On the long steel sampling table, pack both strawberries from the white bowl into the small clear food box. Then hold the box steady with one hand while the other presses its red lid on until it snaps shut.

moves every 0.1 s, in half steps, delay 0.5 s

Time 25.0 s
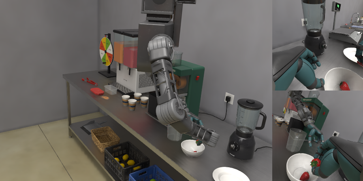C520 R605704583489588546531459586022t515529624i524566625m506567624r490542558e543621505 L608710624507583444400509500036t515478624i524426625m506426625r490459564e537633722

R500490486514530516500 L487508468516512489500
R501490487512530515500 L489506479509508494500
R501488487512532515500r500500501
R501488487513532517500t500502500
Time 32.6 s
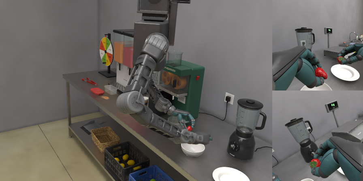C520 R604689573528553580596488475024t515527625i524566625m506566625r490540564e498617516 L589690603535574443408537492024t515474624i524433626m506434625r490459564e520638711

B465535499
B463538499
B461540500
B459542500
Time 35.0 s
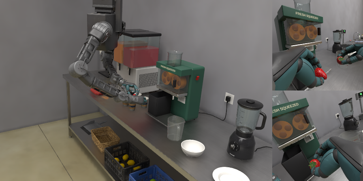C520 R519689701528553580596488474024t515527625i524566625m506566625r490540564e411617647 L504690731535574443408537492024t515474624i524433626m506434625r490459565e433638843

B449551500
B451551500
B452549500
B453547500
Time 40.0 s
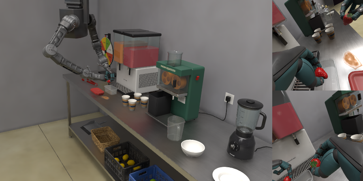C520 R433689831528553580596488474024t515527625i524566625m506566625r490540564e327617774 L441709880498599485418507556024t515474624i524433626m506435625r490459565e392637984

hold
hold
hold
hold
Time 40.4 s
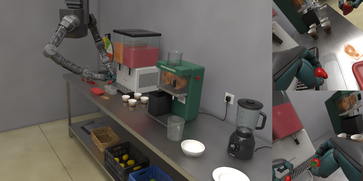C520 R433689831528553580596488474024t515527625i524566625m506566625r490540564e327617774 L444712883494600493422500562024t515474624i524433626m506435625r490459565e401635984

hold
hold
hold
hold
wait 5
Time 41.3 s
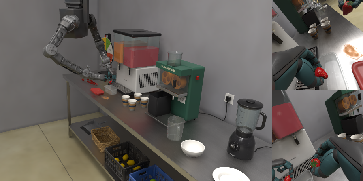C520 R433689831528553580596488474024t515527625i524566625m506566625r490540564e327617774 L444712883495600493422500562024t515474624i524433626m506435625r490459565e401635984

hold
hold
hold
hold
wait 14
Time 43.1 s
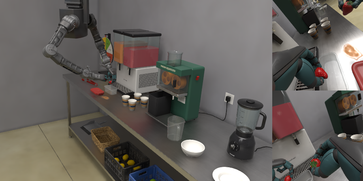C520 R433689831528553580596488474024t515527625i524566625m506566625r490540564e327617774 L444712883495600493422500562024t515474624i524433626m506435625r490459565e401635984

hold
hold
hold
hold
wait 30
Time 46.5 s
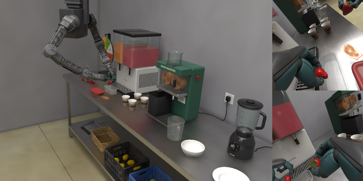C520 R433689831528553580596488474024t515527625i524566625m506566625r490540564e327617774 L444712883495600493422500562024t515474624i524433626m506435625r490459565e401635984

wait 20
L490518486509502494500
L480538476516504486500
L472552469518506486500
L479560477516504486500
L490564486510502492500
L494564494
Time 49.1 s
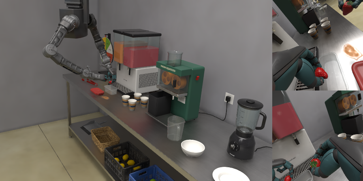C520 R433689831528553580596488474024t515527625i524566625m506566625r490540564e327617774 L444712883495600493422500562024t515474624i524433626m506435625r490459565e401635984

L502550501501500498500
L501534503m501500500e502502485
L500518500t501500500i500499500m500497500
Lt500504500i500495500m500493500
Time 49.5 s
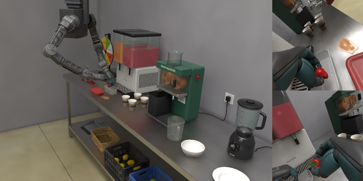C520 R433689831528553580596488474024t515527625i524566625m506566625r490540564e327617774 L441720879503600504424500565024t515474624i524433626m506435625r490459565e397640974

Lt500507500i500493500m500491500r500500501
Lt500507500i500494500
hold
Lt500502500
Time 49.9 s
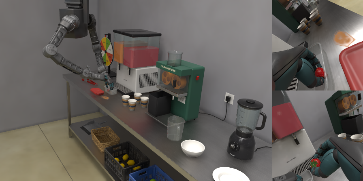C520 R433689831528553580596488474024t515527625i524566625m506566625r490540564e327617774 L440732877506600507424500565024t515474624i524433626m506435625r490459565e395642968

hold
L500496500
L500470500
L500442500
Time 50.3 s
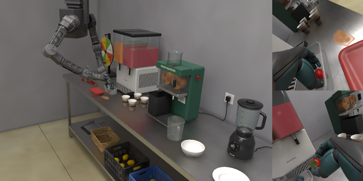C520 R433689831528553580596488474024t515527625i524566625m506566625r490540564e327617774 L440734877506600507424500565038t515480624i524427626m506426625r490459566e396642967

L499422502
L497418501497500501500t500499500m500501500
L486438503486496503500
L474464507475492506500
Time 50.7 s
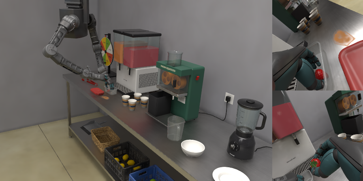C520 R433689831528553580596488474024t515527625i524566625m506566625r490540564e327617774 L440733877506600507424500565041t515481624i524425626m506425625r490459566e396642968

L463490510469492509500e470490545
R501500503 L461506509466490509500e462492538
R504506512491502504500 L461514509464490508500
R506512525480504506500 L459516510464490508500
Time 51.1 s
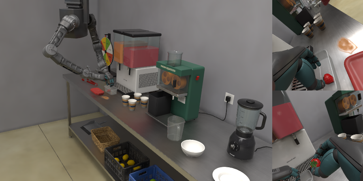C520 R433689831528553580596488474024t515527625i524566625m506566625r490540564e327617774 L439718877506600506424501565041t515481624i524425626m506425625r490459566e396640974

R510518537474506507500 L462516512464490508500
R513522543469506509500 L461514509464490508500
R515524544466506509500 L460514508464490508500
R515522544466506509500 L460516508464490508500
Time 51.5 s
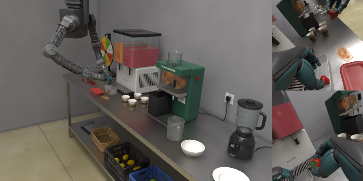C520 R433689831528553580596488474024t515527625i524566625m506566625r490540564e327617774 L433714879501599485420509559039t515481624i524425626m506426625r490459566e390638983

R513522543468506510500 L459518510465490507500
R515524544467508512500 L459518510467490508500
R515524544465508511500 L459516510466490509500
R515524547466506509500e522542563 L461516509464488508500
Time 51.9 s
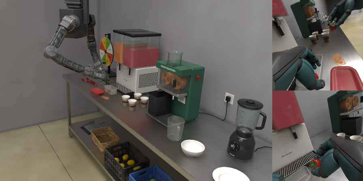C520 R435692836528565570595488473024t515527625i524566625m506566625r490540564e327621778 L425717879497593463415517550039t515481624i524425626m506426625r490459566e375637987

R516526546466506509500e527540566 L460516508464488508500
R521528546466506509500e531542578 L462516505467490508500
R529534551465506507500e538540587 L472512506472492506500
R534538552467506503500e544534589 L479508503481494504500
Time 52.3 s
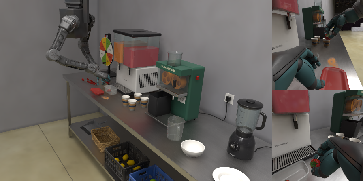C520 R438699846525584548595489471024t515527625i524566625m506566625r490540564e329629788 L415720881495578437410524537039t515481624i524425626m506426625r490459566e353636978

R532532543474504500500 L490504501489498503500
R523524531481502500500
R512514515490502501500 L501500498500500500500
hold
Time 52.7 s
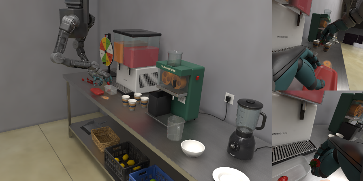C520 R441704853521594527594488469024t515527625i524566625m506566625r490540564e334638803 L408722882496561421406526524039t515481624i524425626m506426625r490459566e344636967

L498500499
hold
hold
hold
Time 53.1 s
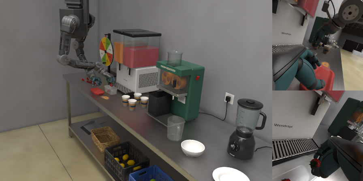C520 R448712863520598504593483469024t515527625i524566625m506566625r490540564e343644819 L404724882498551414405526518039t515481624i524425626m506426625r490459566e344636964

hold
hold
hold
hold
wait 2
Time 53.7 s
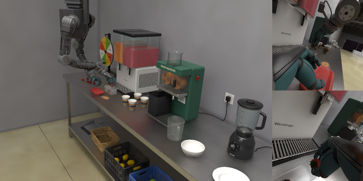C520 R449713863519598503593483468024t515527625i524566625m506566625r490540564e343644820 L404724882498551414405526518039t515481624i524425626m506426625r490459566e344636964

hold
hold
hold
hold
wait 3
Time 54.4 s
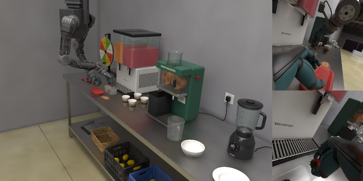C520 R449713863519598503593483468024t515527625i524566625m506566625r490540564e343644820 L404724882498551414405526518039t515481624i524425626m506426625r490459566e344636964

hold
hold
hold
hold
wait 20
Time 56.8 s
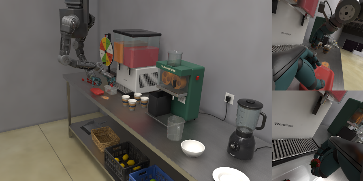C520 R449713863519598503593483468024t515527625i524566625m506566625r490540564e343644820 L404724882498551414405526518039t515481624i524425626m506426625r490459566e344636964

hold
R502510508496502510500e522504502
R504522517491506518500e546506510
R508528521488508523500e554506531
R506534525489510526500e549504550
R503544521491508522500
R503552514493504515500
R500556504496502507500
R499554502
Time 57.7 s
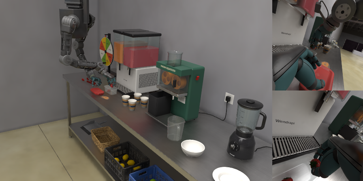C520 R449715865513599500593487467024t515527625i524566625m506566625r490540564e348645821 L404724882498551414405526518039t515481624i524425626m506426625r490459566e344636964

R500544500
R501530498r500500501
R500516500t500499500i500502500m500502500
Rt500495500i500506500m500506500r500500501
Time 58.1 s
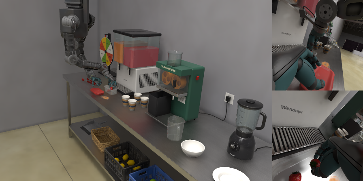C520 R449724868498600492592499462024t515527625i524566625m506566625r490540564e357645830 L404724882498551414405526518039t515481624i524425626m506426625r490459566e344636964

Rt500492499i500509500m500509500r500500501
Rm500508500
Rt500496500m500505500
hold
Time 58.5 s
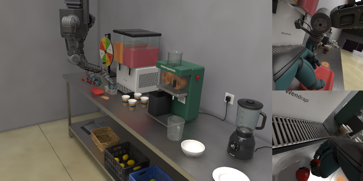C520 R449733869497600492592500462024t515527625i524566625m506566625r490540564e361645833 L404724882498551414405526518039t515481624i524425626m506426625r490459566e344636964

hold
R501496498 L502500501500498500500
R501470498m500499500 L506498506502490501500
R500442500 L511498509502480501500
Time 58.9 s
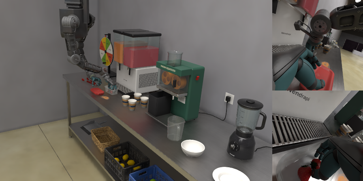C520 R449734869497600492592500462038t515520624i524574625m506574625r490540566e361645834 L404724882498551414405526518039t515481624i524425626m506426625r490459566e344636964

R498424499e476502478 L514498511502470504500
R500420500 L518498513502468504500
R500448500 L511498509503478502500e483492489
Le506502525
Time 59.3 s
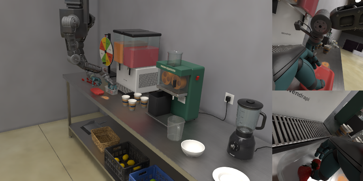C520 R449734869497600492592500462041t515519625i524575625m506576625r490540566e361645834 L404724882498551414405526517039t515481624i524425626m506426625r490459566e344636964

Le520506540
R500500500 Le525508539
Le526506537
R500500500 Le529508537
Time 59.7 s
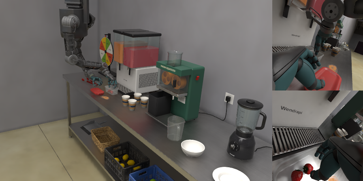C520 R449719868497600492592500462041t515519625i524575625m506575625r490540566e356645830 L408723885513553416403524500039t515481624i524425626m506426625r490459566e338634957

Le530506535
Le531506533
Le535506531
Le536506529
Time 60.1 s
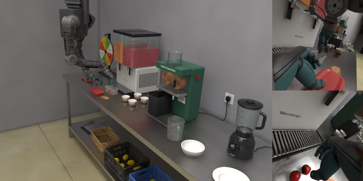C520 R449717869497600492592500462041t515519625i524575625m506575625r490540566e356645829 L408723885516554417403523496039t515481624i524425626m506426625r490459566e340634964

Le539506529
Le540506527
L500498500e544504525
Le547504522
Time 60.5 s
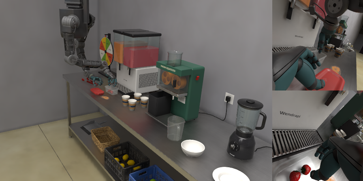C520 R449717869497600492592500462041t515519625i524575625m506575625r490540566e356645829 L408723885516554417403523496039t515481624i524425626m506426625r490459566e347636971

Le548504521
R498498499503498499500t500494500i500506500m500506500 L502500501500498500500e544504516
R488480497509490496500t500482500i500518500m500518500 L507500507499486502500e511502502
R475466494518482494500t500472499i500528500m500529500e466496437 L516498512501472503500
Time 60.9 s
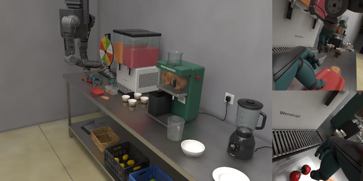C520 R449717869497600492592500462041t515519625i524575625m506575625r490540566e356645829 L408723885516554417403523496039t515481624i524425626m506426625r490459566e355637977

R464470494522478495500t500475498i500524499m500525500e461492422 L516498512502464504500
R464482494524474491500e461486422 L522496514504464505500
R463490496524474491500 L523496516504464505500
R464490494526474493500m500501500 L520496517503464507500
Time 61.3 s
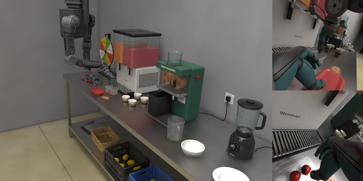C520 R449717869497600492592500462041t515519625i524575625m506575625r490540566e355645829 L408723886517554417403523496039t515481624i524425626m506426625r490459566e364638982

R464490494526472493500 L524498518501464510500
R464490494524472491500 L528500520500466514500
R461494495522472495500 L527500521497470520500
R458498495521470497500 L526500526495472523500e479494492
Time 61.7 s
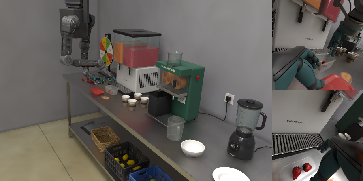C520 R444711868501600505597500474096t515490624i524604625m506604626r490540566e348643815 L412723888532555423405521477039t515481624i524425626m506426625r490459566e357638978

R457504497517466499500 L529500525493476526500e492496502
R457508497512464503500 L530502523492480528500e497498508
R455512496507464504500 L530502523491480530500e504498509
R454516495503464507500 L529502525491480530500e509500512
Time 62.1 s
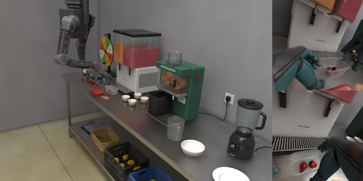C520 R436709868505597523600497495096t515487623i524606624m506607625r490540566e342638799 L418723893546559434413516453039t515481624i524425626m506426625r490459566e349637971

R454518498502464508500 L527502524491480530500e507500507
R457518497500464507500 L527504524491482530500
R463514498501470506500 L522502518492486524500
R475510499501480506500 L515502514495490516500
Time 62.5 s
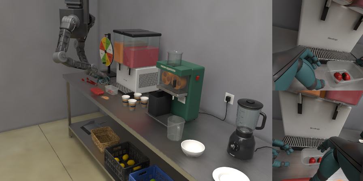C520 R426709868497593537598494521096t515487623i524606624m506607625r490540566e346631784 L425723899546566441424496435039t515481624i524425626m506426625r490459566e346636971

R487506499501490503500 L507502507497494508500
R496502500 L503500502
hold
hold
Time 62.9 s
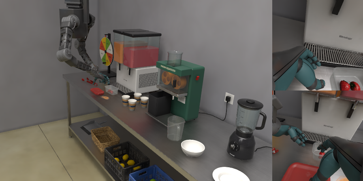C520 R415713867484592536589498546096t515487623i524606624m506607625r490540566e358623774 L430724904539572442437476426039t515481624i524425626m506426625r490459566e347636972

hold
hold
Ri500502500
Rt500494497i499508496m500504497r500500506
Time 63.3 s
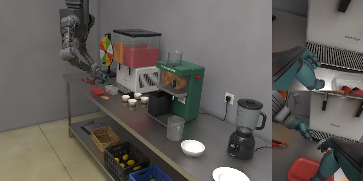C520 R412714867479591535584499554096t515487623i524606624m506607625r490540566e364621772 L432724906537573442442469424039t515481624i524425626m506426625r490459566e348636972

Rt500485492i498516490m499512492r499509529
Rt501480487i497521485m498516489r497547548
Rt501483487m498516489r498575536
Ri499510491m499512491r499574510
Rt499496496m499508494
Rt497499498m500504496r500517493
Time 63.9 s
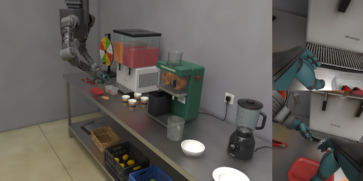C520 R412714867478591535584500554096t515484621i523609623m506609624r490540570e364621772 L432724906537573442442469424039t515481624i524425626m506426625r490459566e348636972

Rt498500499r500510494
R496506502497498498500t501507507i500487511m500488510r500493508
R491516506488498493500t502512509i500487510m500488509r500491508
R484524511481498488500t501511509i500485511m500488510r500489509
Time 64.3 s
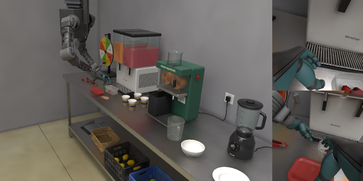C520 R412714867478591535584500554096t516464608i521629608m504627611r488616612e364621772 L432724906537573442442469424039t515481624i524425626m506426625r490459566e348636972

R480528513478500486500t500509505i500491505m500495504r500494504
R486530510478500486500t500505503i500494504m500495503r500495503
R490528508483500489500t500504502m500494503r500496503
R499526506490500494500t500504502i500498501
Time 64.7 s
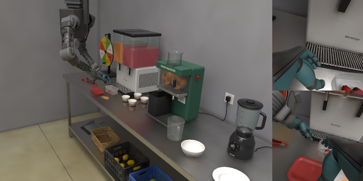C520 R412715867479592532584500555096t514468611i521624613m504624614r488624611e363621773 L432724906537573442442469424039t515481624i524425626m506426625r490459566e348636972

R503524507496498495500t500501501i500497501m500498501
R506522506t500500499i500496501m500497501r500499500
R506520506t500499500i500501499m500500501
R507522504t500502501i500502499
